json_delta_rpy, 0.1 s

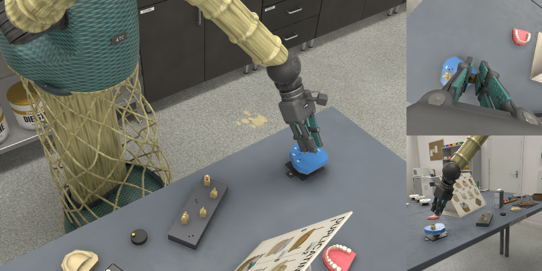R 833 117 1084, 50 1 -87, 1 -100 -1, 15. Base. Camera 1196 -724 1951, -48 54 -69, 75 67 0

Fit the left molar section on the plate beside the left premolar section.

{"arm": {"position": {"x": 3.4, "y": 14.8, "z": -2.3}, "rotation": {"roll": 0.1, "pitch": 0.1, "yaw": -3.4}, "grip": 0.09}}
